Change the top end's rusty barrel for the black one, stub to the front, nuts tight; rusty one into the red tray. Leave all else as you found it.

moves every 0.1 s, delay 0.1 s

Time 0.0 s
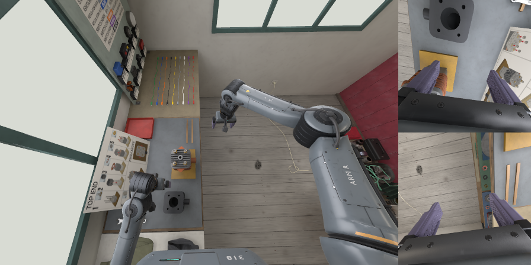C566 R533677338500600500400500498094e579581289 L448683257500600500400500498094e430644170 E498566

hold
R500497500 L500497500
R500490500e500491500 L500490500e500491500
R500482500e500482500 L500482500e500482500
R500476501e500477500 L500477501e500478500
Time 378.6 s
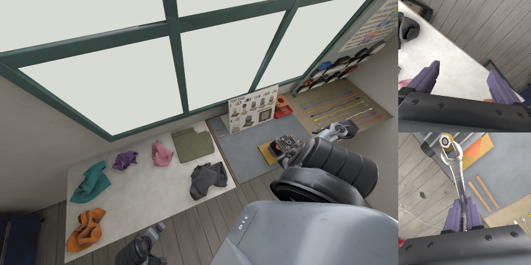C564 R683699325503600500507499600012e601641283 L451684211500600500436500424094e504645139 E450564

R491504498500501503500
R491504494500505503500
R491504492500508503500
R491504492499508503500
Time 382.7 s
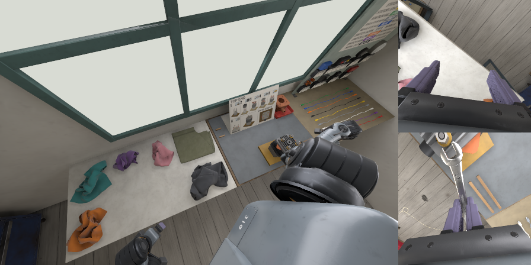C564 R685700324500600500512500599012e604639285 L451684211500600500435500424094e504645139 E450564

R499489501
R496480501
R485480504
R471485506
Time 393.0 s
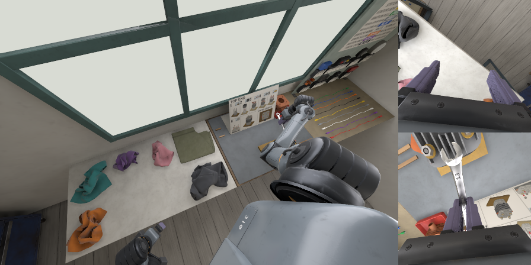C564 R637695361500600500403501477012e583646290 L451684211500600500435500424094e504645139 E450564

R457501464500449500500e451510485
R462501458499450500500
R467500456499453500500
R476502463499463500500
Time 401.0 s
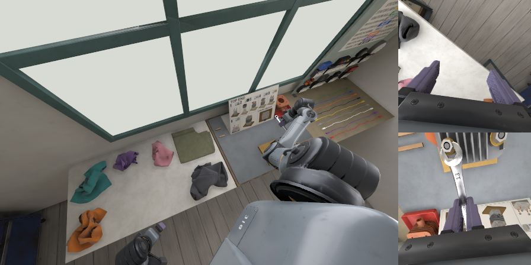C564 R643700360501600501407501462012e587644291 L451684211500600500436500424094e504645139 E450564

R504500496
R503500497500500500500
R502500498
hold
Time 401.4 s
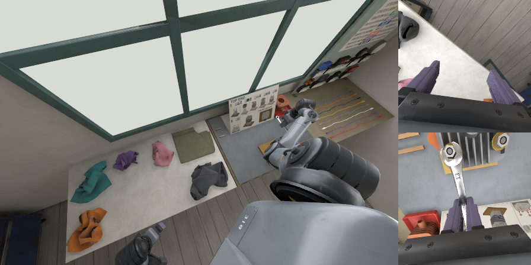C564 R644700359500600500407500463012e588644291 L451684211500600500435500424094e504645139 E450564

hold
hold
R509500503500511500500
R518500505500524500500
R525499504500532500500
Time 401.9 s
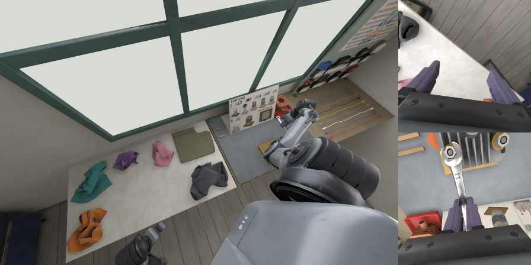C564 R645700359500600500405500469012e589643291 L451684211500600500436500424094e504645139 E450564

R528499502500535499500
R529499498500536499500
R529499495500537499500
R529499491500537499500
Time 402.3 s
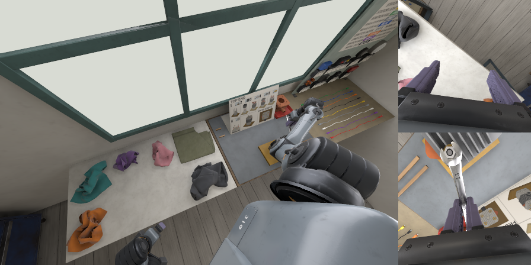C564 R656700361499600500402499517013e595640294 L451684211500600500436500424094e504645139 E450564

R527499487499535499500
R524499485499533499500
R522499483499532499500
R519499481499530499500
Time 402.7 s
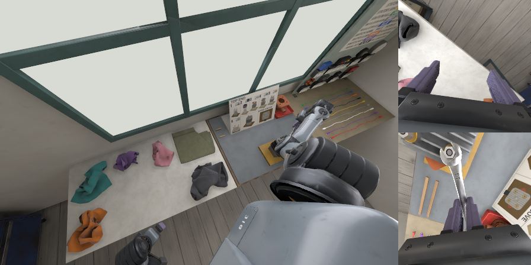C564 R666700356499600501422499562013e600637295 L451684211500600500436500424094e504645139 E450564

R516499481499527499500
R513499481499524499500
R511499482499521499500
R509499483499518499500
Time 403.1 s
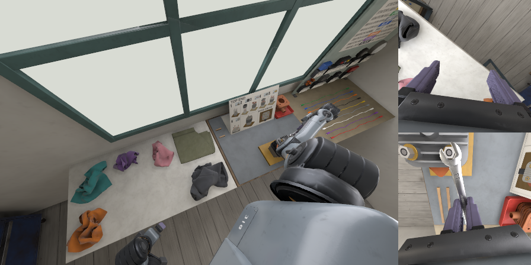C564 R671700351500600501450499587013e601637294 L451684211500600500435500424094e504645139 E450564

R507499483499516500500
R506499485498514500500
R505499487498510500500
R504499489498507500500
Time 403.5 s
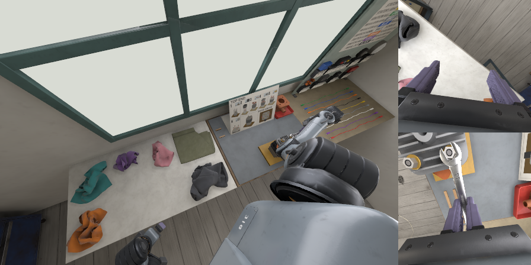C564 R673700347500600502468498595013e601638292 L451684211500600500435500424094e504645139 E450564

hold
hold
hold
R502499493498502500500
R501499498498497500500
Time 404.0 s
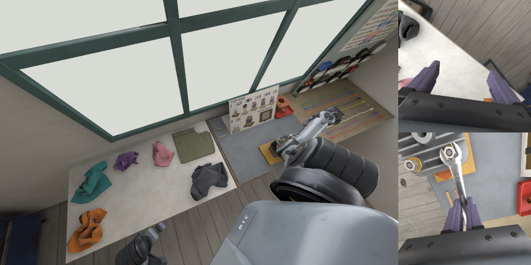C564 R674700346500600502472499596013e601638292 L451684211500600500435500424094e504645139 E450564

R500499504498493500500
R506499510499493500500
R513498512
R512491508
